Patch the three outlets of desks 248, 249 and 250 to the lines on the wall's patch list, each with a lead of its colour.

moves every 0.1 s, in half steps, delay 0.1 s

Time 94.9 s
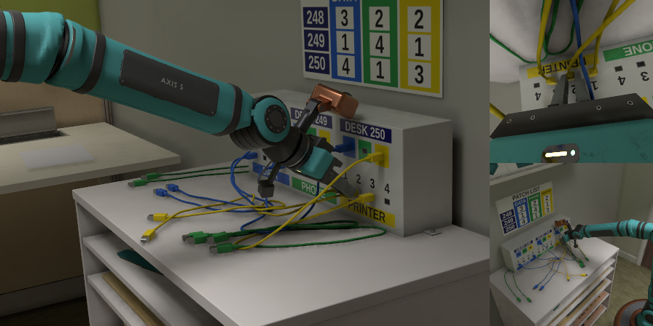C514 R540595572567565536453500588014

hold
hold
hold
hold
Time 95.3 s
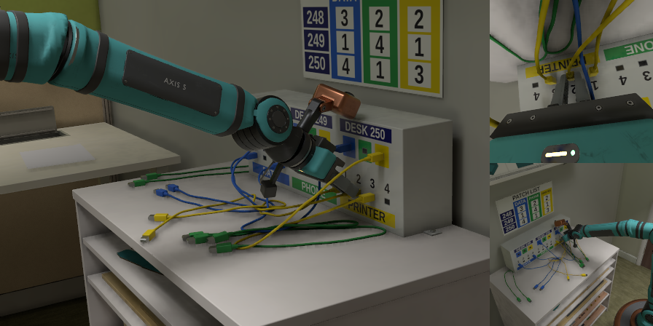C514 R541595573567564536453500588014

hold
R503498501501500497500
R497498497502500499500
R495498498
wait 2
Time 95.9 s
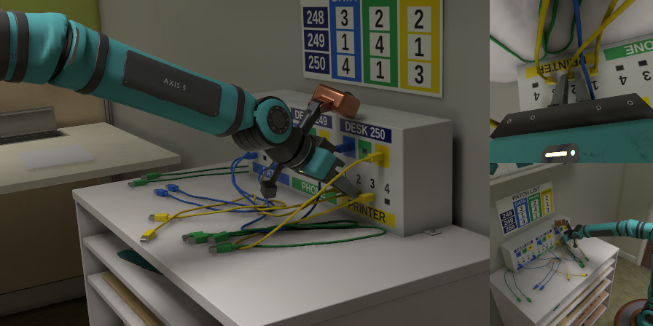C514 R541595573568564537452500588014

hold
hold
R495498498500500500512
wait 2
R497496499
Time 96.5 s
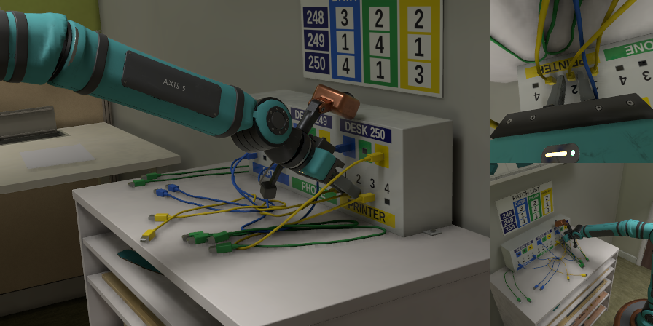C514 R541595572568564537452500588026

R490488495
R476472485
R450448473
R424422459
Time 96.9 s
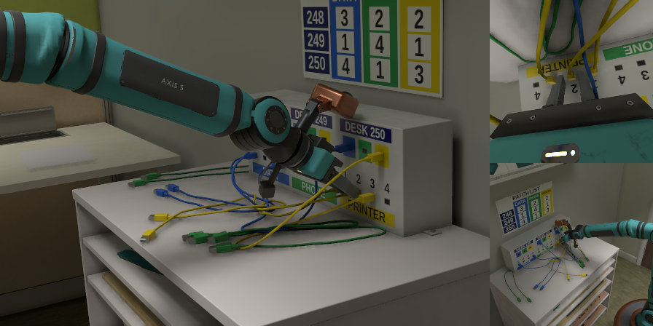C514 R539593572568564537452500588026

R401402449500498500500
R385390440498494501500
R378392438499484503503
R379402442497472503500
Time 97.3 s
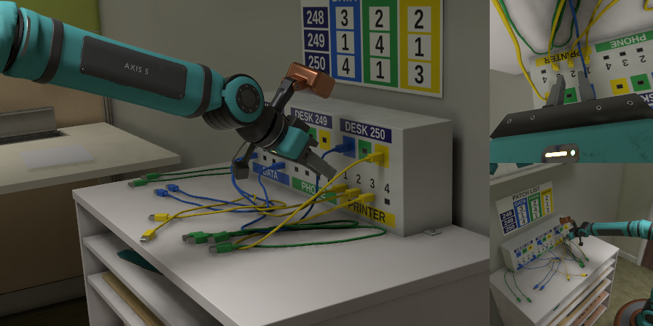C514 R523578563567564538450500587026

R385414446498460505500
R396432454496448506500
R408446463496438506500
R417456470496430506500
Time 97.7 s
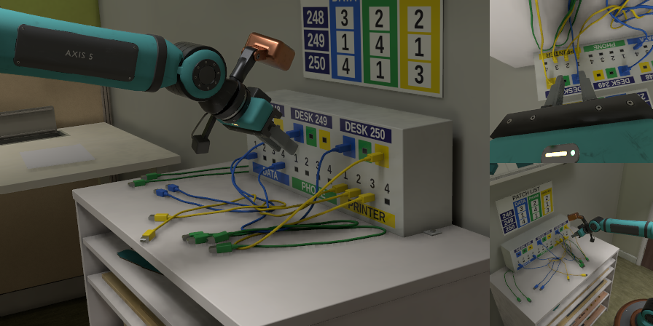C514 R508568556557566548435500576029

R421462475496420506500
R424468477495414504500
R427476480495408504500
R432486482494406502500
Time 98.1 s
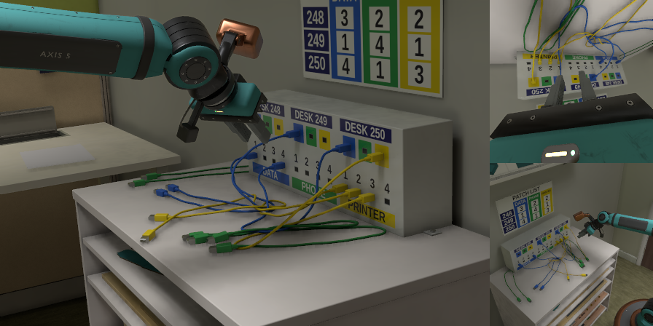C514 R497562552533569564411500545029

R440496486492406503500
R447506487492406503500
R452512492490406502500
R459520493490406502500
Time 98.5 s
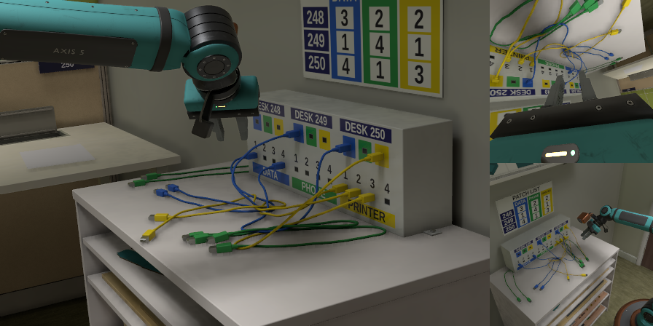C514 R487562550496572569400501493029

R464526496489406500500
R471532498489406500500
R477536502488406496500
R482542504484408491500
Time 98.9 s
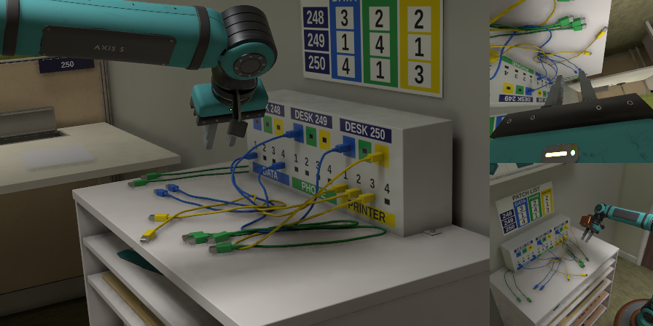C514 R482566550470576558412501453029

R487544505483410487500
R490548508481410483500
R496550508482410481500
R499550509487410481500
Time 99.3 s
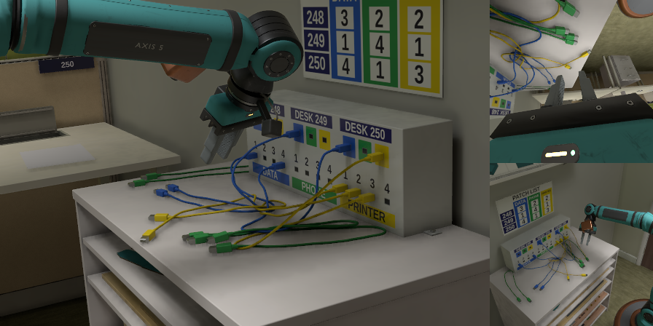C514 R480573551453583530447501415029

R502552510491410482500
R506554511495410487500
R509562512497410492500
R513570512498418501500
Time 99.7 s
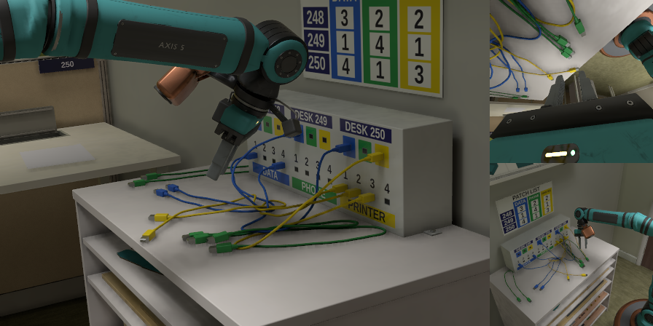C514 R481582553452588505491500400029

R512582517499432509500
R512584515497452514500
R504576511497472516500
R500558506496488512500
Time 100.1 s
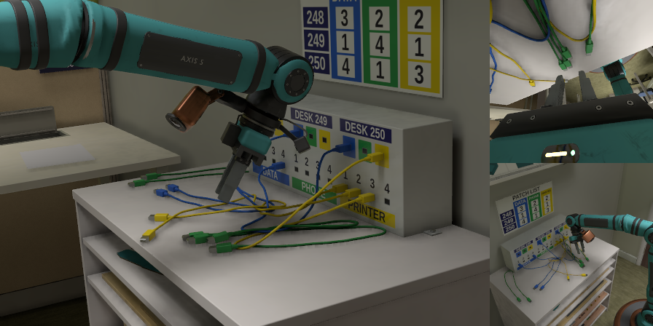C514 R483594555449585488522500402029

R496534501
hold
hold
hold
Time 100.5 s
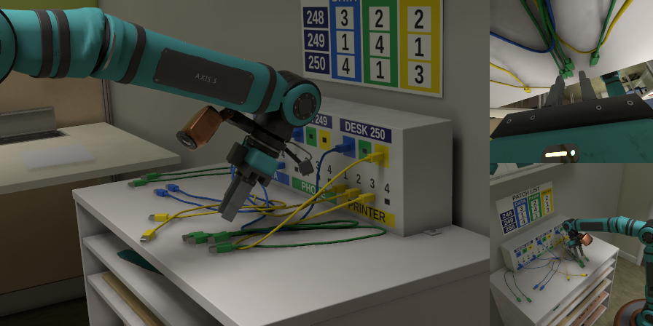C514 R483598555446583487523499403029

hold
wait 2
R493514498502500499500
R489528498501500497500
R486540497502500495500
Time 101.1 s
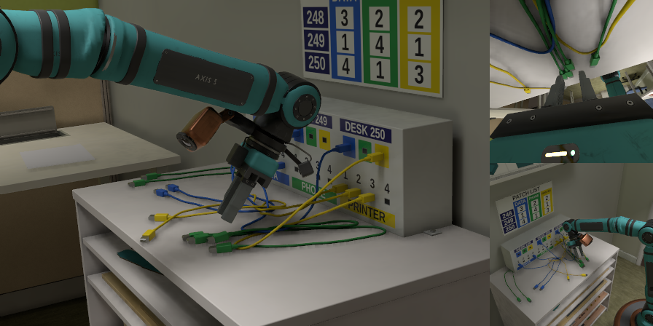C514 R482600555446583487523500403029

R484538497
R489530498
R491518499
hold
